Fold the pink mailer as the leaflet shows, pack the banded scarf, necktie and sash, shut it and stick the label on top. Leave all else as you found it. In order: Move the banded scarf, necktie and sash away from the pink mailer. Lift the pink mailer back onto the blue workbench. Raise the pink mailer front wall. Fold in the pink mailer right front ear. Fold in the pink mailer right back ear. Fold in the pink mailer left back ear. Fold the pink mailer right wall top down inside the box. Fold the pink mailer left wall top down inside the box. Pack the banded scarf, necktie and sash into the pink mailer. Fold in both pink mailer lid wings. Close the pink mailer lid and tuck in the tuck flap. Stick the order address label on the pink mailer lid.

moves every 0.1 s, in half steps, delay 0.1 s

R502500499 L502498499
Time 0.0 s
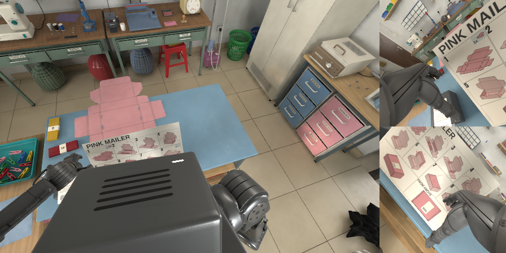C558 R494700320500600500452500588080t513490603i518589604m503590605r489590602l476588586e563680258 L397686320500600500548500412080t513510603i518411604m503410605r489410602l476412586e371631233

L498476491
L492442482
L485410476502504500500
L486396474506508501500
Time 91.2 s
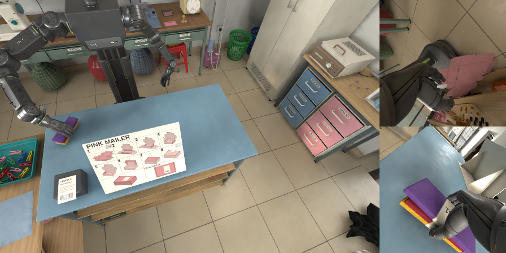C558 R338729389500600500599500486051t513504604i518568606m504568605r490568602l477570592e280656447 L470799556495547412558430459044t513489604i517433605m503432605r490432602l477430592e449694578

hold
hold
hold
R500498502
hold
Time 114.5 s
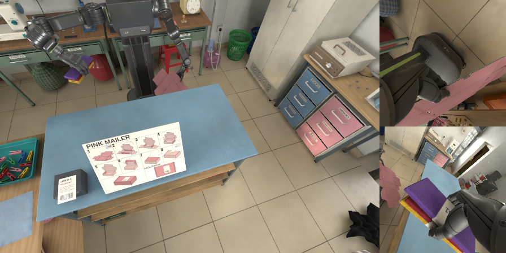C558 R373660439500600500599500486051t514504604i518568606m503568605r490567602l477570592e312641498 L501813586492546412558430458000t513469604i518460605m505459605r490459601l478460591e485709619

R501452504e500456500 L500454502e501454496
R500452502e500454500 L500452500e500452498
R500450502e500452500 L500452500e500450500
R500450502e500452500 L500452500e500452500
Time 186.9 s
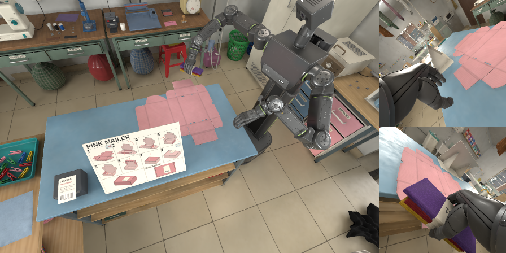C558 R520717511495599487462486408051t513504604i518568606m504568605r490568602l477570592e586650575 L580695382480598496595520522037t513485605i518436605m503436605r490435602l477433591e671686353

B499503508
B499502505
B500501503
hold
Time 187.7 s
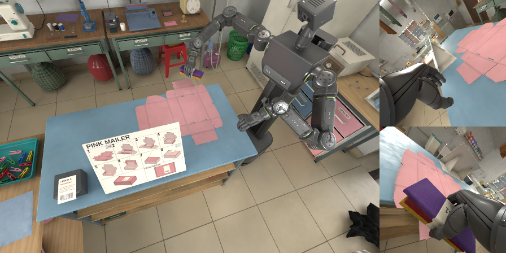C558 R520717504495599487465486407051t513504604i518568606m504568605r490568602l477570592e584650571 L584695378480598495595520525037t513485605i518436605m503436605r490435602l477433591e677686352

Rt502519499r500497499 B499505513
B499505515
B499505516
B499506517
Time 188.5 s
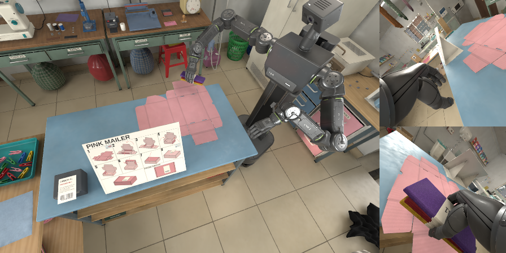C558 R521717487496599487474486404051t515504605i518568606m504568605r490568602l477570592e579650559 L598695368481598493592520534037t513485605i518436605m503436605r490435602l477433591e693686350

B499505514
B499504512
B499503510
B499502507
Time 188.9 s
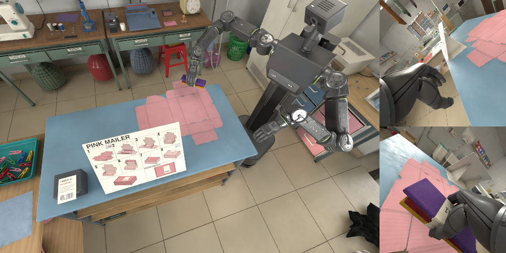C558 R522717480497599487478486403051t514504605i518568606m504568605r490568602l477570592e577650554 L603695363481598493591520537037t513485605i518436605m503436605r490435602l477433591e698686350

B500501504
B500501502
B500501503
B499502506
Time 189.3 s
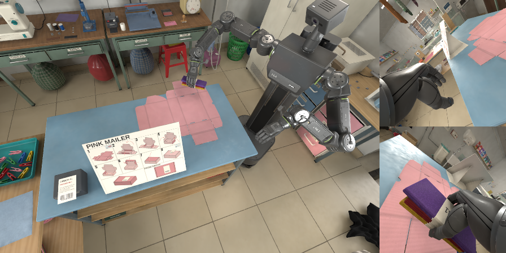C558 R523717478497599487479486403051t514504605i518568606m504568605r490568602l477570592e577650553 L605695362481598492590520538037t513485605i518436605m503436605r490435602l477433591e700686350

B499503510
B499505513
B499506515
B499506516
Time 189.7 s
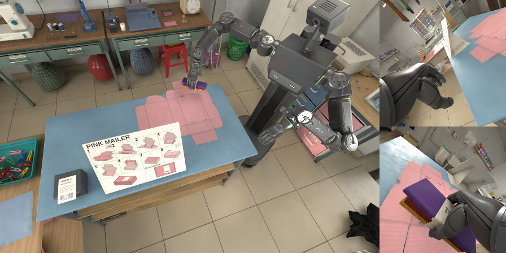C558 R523717473497599486481486403051t514504605i518568606m504568605r490568602l477570592e576650550 L609695360481598492589520541037t513485605i518436605m503436605r490435602l477433591e704686350

B499505516
B499504514
B499504511
B499503507
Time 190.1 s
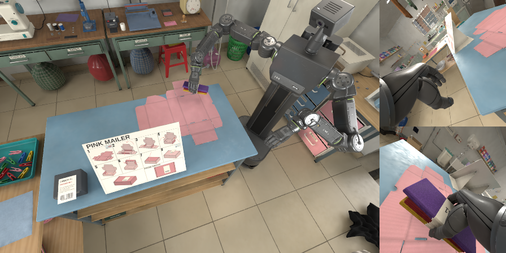C558 R525717465498599487486486402051t514504605i518568606m504568605r490568602l477570592e574650544 L615695355482598491587520545037t513485605i518436605m503436605r490435602l477433591e711686350

B499501504
hold
Rt499519498m500497500
hold
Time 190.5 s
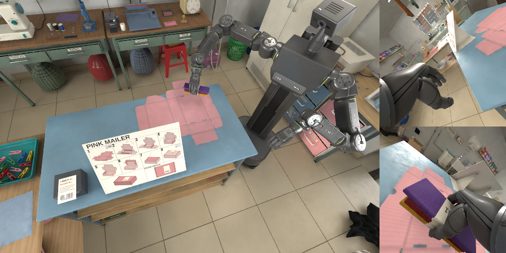C558 R526717463498599486487486402051t514504605i518568606m504568605r490568602l477570592e574650543 L618695354482598491587520546037t513485605i518436605m503436605r490435602l477433591e713686350

hold
hold
R530496464502494500500 L536490472500496502500e546462489
R555494429504488501500 L567480445500494502500e593426484
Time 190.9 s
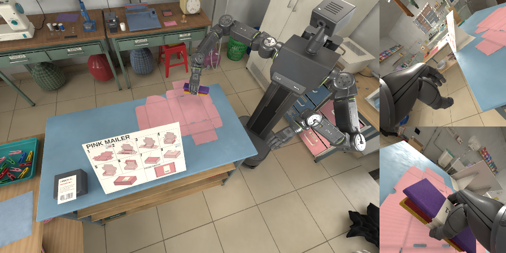C558 R526717462498599486487486402051t513505604i518568606m504569605r490568602l477570592e574650542 L618695354482598491587520546037t513485605i518436605m503436605r490435602l477433591e715685350

R577492400504482501500 L594470420497492503500e621412493
R582490393504482501500 L600470414499490504500e619420509
R582490393504482501500 L599470416499490504500e614430522
R582492395504482501500 L597470417500490502500e602438530
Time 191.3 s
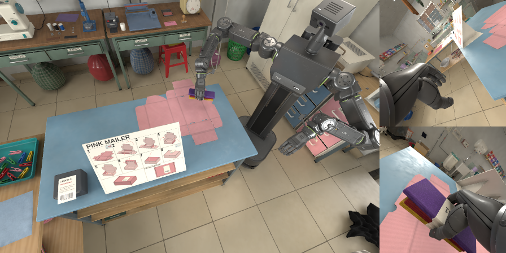C558 R536717448499599489496489401051t513505604i518568606m504569605r490568602l477570592e570652538 L630691343481597489584522549037t513485605i518436605m503436605r490435602l477433591e731674349

R580492394504482501500 L597468417498490501500
R580492394504482501500 L598468415498490501500
R580492394504482501500 L598470415498490501500
R582492395504480501500 L599470416498490501500
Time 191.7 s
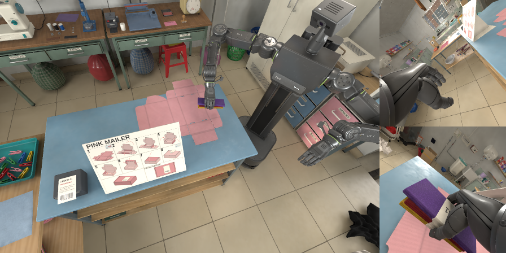C558 R550716430500600492506492401051t513505604i518568606m504569605r490568602l477570592e562658527 L646686328480597487581524554037t513485605i518436605m503436605r490435602l477433591e748662354

R582492395504480501500 L599470418497490503500
R582494395504482501500e470526389 L592470422497490503500
R580494394502482500500e476520383 L565478446
R580492394502482500500 L534488471
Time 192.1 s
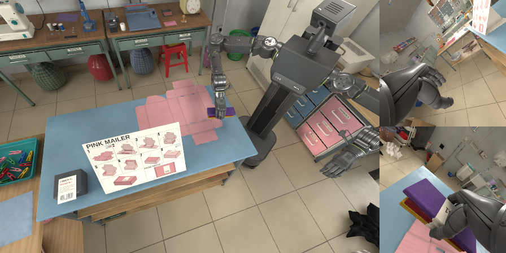C558 R563715411500600495518495402051t513505604i518568606m504569605r490568602l477570592e556663510 L663681313479597485577526558037t513485605i518436605m503436605r490435602l477433591e759650362

R580492394502482500500
R580492396504482501500
R580494396503482503500
R579496398503482503500 L501498504
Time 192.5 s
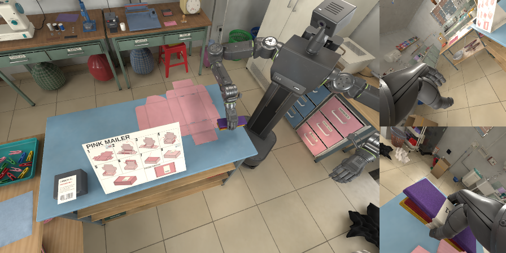C558 R578714390501600498530498405051t513505604i518568606m504569605r490568602l477570592e554667483 L667680309479597484576526559037t513485605i518436605m503436605r490435602l477433591e761647364

R578510402502482500500
R570530410502484500500t501518499r499497500e536520387
R549568438500488500500e533532424
R526594469
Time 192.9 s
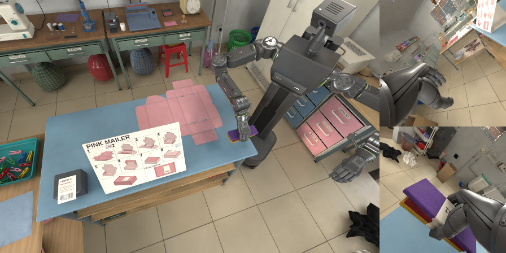C558 R590716375500600500539500408051t513505604i518568606m504569605r490568602l477570592e558669467 L667680309479597484576526559037t513485605i518436605m503436605r490435602l477433591e761647364

R508588494
R501564504
R499540506
R499530504500500500500
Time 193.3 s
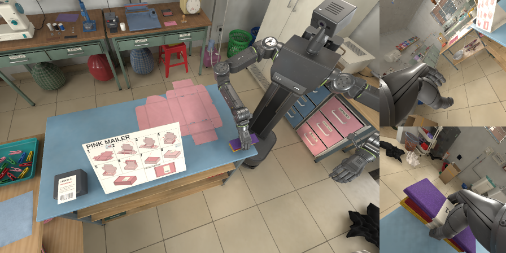C558 R593730370500600500541500409051t513505604i518568606m504569605r489568602l477570592e562676462 L667680310479597484576526559037t513485605i518436605m503436605r490435602l477433591e761647364

hold
R500508502
hold
hold
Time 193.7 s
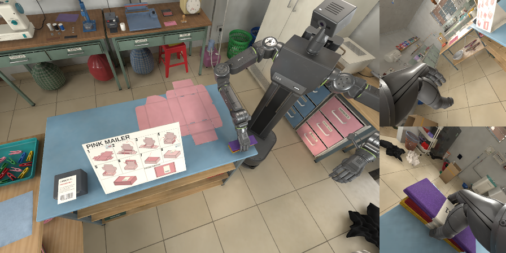C558 R593734370500600500541500409051t513505604i518568606m504569605r489568602l477570592e562678462 L667680309479597484576526559037t513485605i518436605m503436605r490435602l477433591e761647364

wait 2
R499498504
R499498506 L499498506
R496498507
hold
R499498504 L499498504
